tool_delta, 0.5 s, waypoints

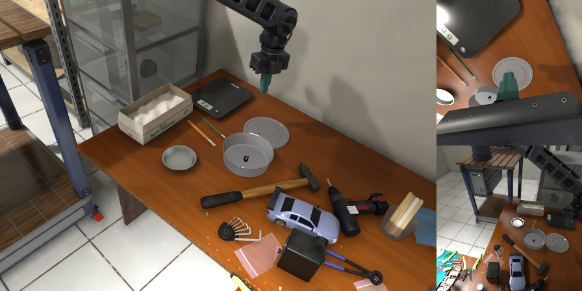R 204 560 852, 1 100 -3, 91 0 42, 0. Camera 692, 7 70 71, 100 -10 0

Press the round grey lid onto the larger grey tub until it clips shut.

R505500620
